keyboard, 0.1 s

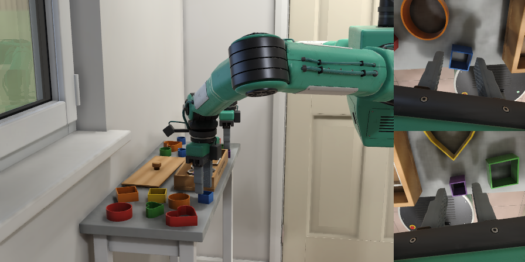R 96 439 1667, 0 100 0, 8 0 100, 35. L 12 440 1253, 0 100 0, 42 0 91, 43. Base. Camera 484, 0 23 97, 100 1 0

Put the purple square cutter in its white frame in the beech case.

-
